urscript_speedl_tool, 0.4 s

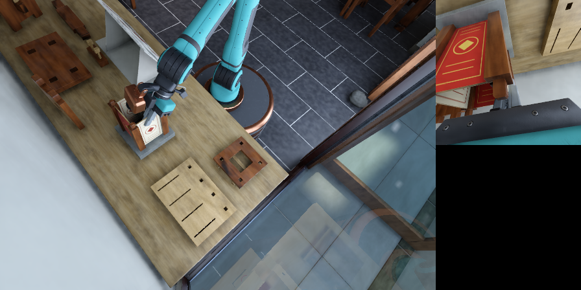R -154 737 410, -43 81 -39, 68 0 -74, 3. Camera 919, 11 90 41, 99 -12 0

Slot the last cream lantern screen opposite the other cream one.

speedl(in_tool([0.001, 0.000, 0.001, 0.00, 0.00, 0.00]), a=5)
rq_move(190)
